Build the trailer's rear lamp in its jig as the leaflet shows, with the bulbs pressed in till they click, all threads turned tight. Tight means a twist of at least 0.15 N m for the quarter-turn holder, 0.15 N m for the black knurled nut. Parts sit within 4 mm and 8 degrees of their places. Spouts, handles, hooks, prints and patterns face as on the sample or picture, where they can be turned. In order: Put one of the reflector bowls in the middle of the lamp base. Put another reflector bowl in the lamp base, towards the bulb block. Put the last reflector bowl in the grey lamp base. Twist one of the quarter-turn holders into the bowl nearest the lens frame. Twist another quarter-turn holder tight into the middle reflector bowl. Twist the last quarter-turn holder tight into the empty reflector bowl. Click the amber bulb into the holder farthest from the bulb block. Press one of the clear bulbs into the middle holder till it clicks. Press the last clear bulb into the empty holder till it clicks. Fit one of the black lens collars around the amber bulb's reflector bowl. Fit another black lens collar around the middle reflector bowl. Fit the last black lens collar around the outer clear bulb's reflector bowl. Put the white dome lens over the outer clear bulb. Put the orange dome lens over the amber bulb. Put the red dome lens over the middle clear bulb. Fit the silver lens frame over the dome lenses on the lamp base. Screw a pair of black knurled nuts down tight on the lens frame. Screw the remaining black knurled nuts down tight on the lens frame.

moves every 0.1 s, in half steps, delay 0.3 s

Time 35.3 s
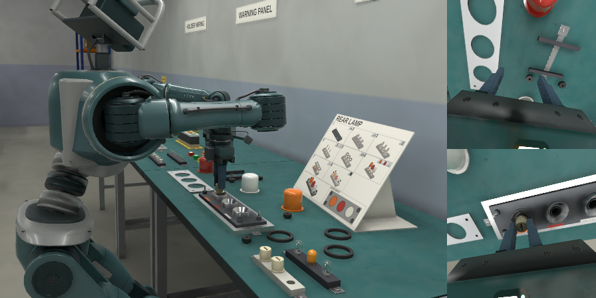C511 R500590570502600500539500408022e526526501 L498586640501600500592499538070e426525662

R500512500500506500500
R500504500500516500500
R500504500499542498500
R500504500500568500500
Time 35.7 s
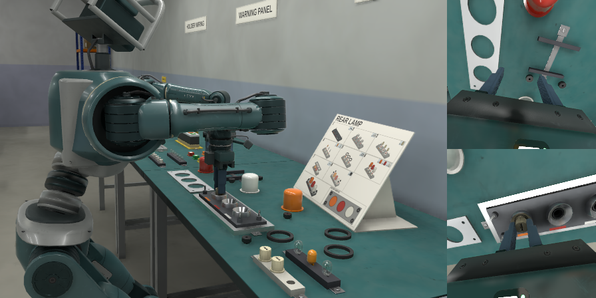C511 R500594570501600500537500407022e526528501 L498586640501600500592499538070e426525662

R500504500500590500500
R500504500500604500500e500494500
R500504500500608500500
R500502500500610500500
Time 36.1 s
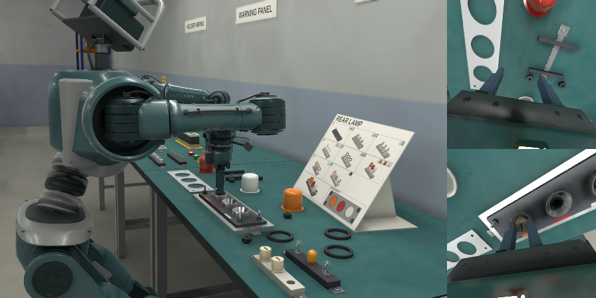C511 R500594570501600500502500400022e526528501 L498586640501600500592499538070e426525662

R500502500500606500500
R500502500500598500500
R500502500500578500500
R500502500500560500500
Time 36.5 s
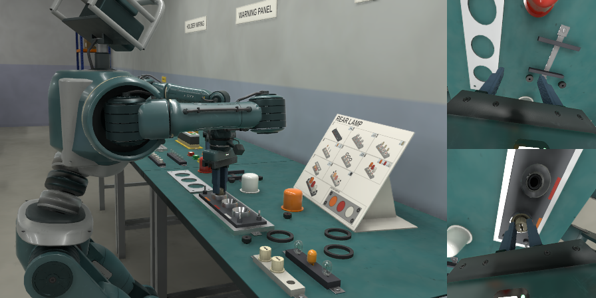C511 R500594570502600500431501428022e526527501 L498586640501600500592499538070e426525662

R500502500500542500500
R500502500500532500500
hold
hold
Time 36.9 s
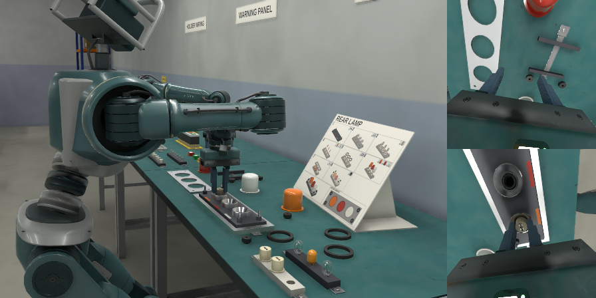C511 R500594570502600500405501469023e526528501 L498586640501600500592499538070e426525662

hold
R500502500498506501512
hold
R500500500500502500500
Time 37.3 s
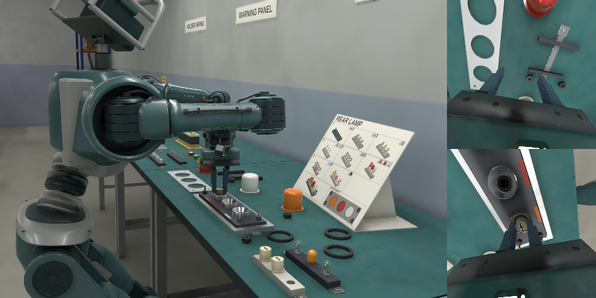C511 R500594570502600500402502478022e526528501 L498586640501600500592499538070e426525662

hold
R502488499
R500470497
R503458482500498500504
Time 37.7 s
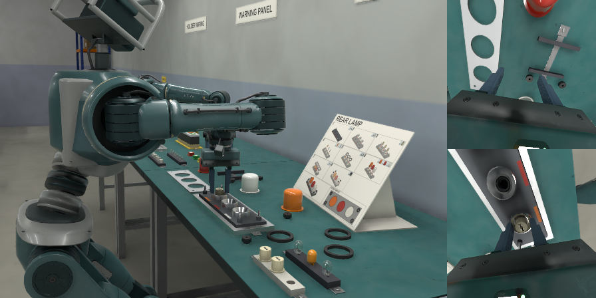C511 R500594570501600499402501480034e526528501 L498586640501600500592499538070e426525662

R510460458500496500500
R518472427500496500500
R523484402500496500500
R527494386500494500500
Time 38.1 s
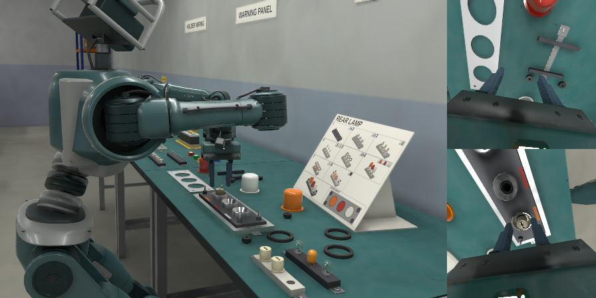C511 R501588567501600499402501480038e526525499 L498586640501600500592499538070e426525662

R529498379500494500500e493494367
R529500379500494500500e480496367
R527500381498494501500e469504369
R529502379498494501500e455508367
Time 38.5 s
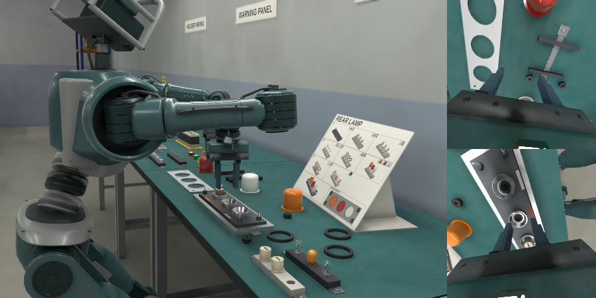C511 R506585546502600500403501476038e528523479 L498586640501600500592499538070e426525662

R529502377498494501500e440508368
R529502379497494500500e429508377
R529500379499494498500
R529500379500494500500
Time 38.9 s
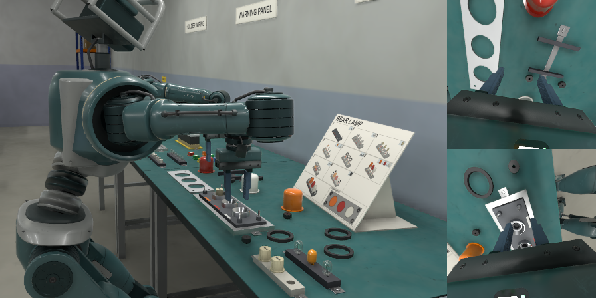C511 R512585521501600501404501472038e522523450 L498586640501600500592499538070e426524662

R529500377
R527502383497496500500
R526504392497494500500
R523508407498494501500
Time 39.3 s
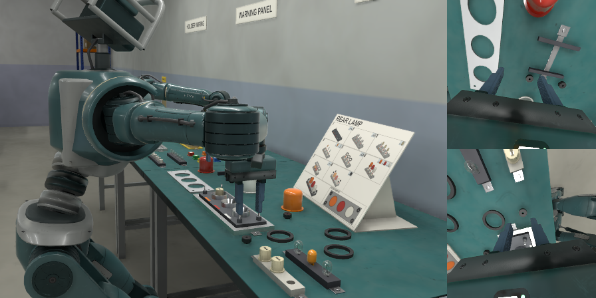C511 R518585495501600501405501468038e504526424 L498586640501600500592499538070e426525662

R519514425500496500500
R513520449499496498500
R507524471
R503520487
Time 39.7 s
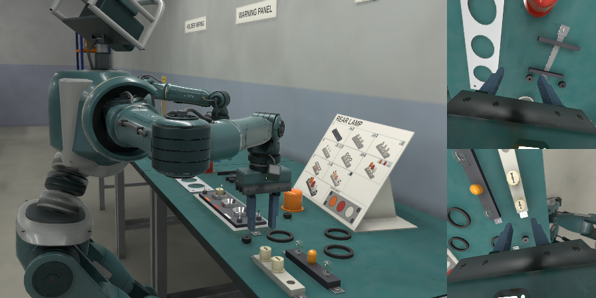C511 R523586474500600500407500464038e485530411 L498586640501600500592499538070e426525662

R502510496500498500500
hold
R498500501500500500500
hold
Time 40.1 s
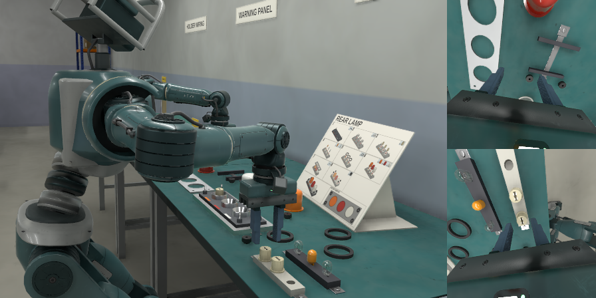C511 R525590468501600500407501463038e480531408 L498586640501600500592499538070e426525662

R500500500
R500506500
R500520500
R500528500
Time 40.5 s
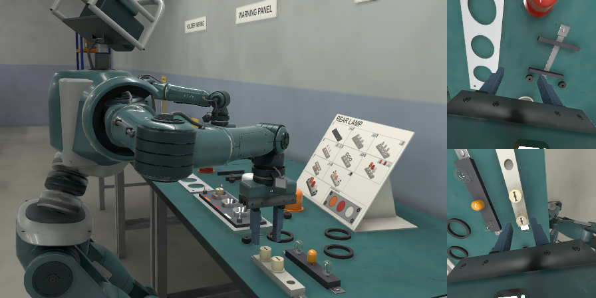C511 R525590469501600500407501462038e480531408 L498586640501600500592499538070e426525662

R500526500
R498518501500502500479
R500510500
R500502500500500500500
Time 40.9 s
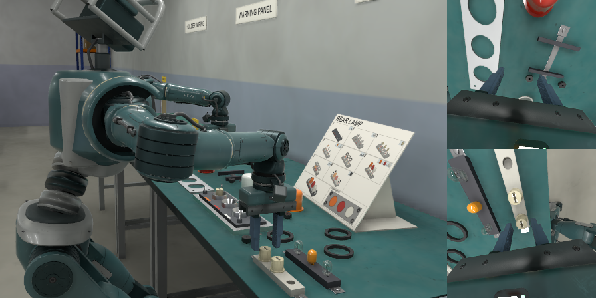C511 R525595468501600500407501462038e480531408 L498586640501600500592499538070e426525662

R500500500
hold
hold
R500488500500498500492
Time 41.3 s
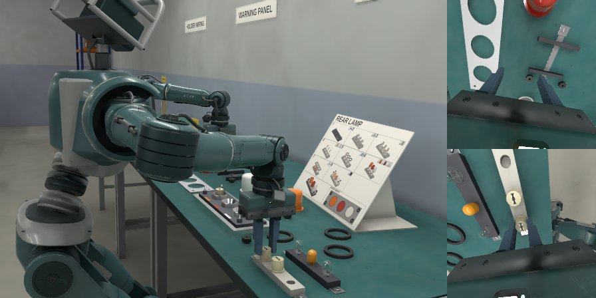C511 R525596469501600500407501463022e481531409 L498586640501600500592499538070e426525662

R498466501500492500500
R497448513500482500500
R494442533500470500500
R489452560500460500500
R483466588500452500500
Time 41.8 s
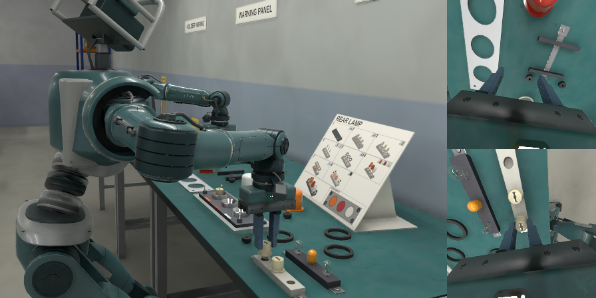C511 R525592469501600500409501459022e480531408 L498586640501600500592499538070e426525662

R478482607498450501500e594478556
R477494618500446500500e603474574
R478500620500444500500e602472585
R477500618501444502500
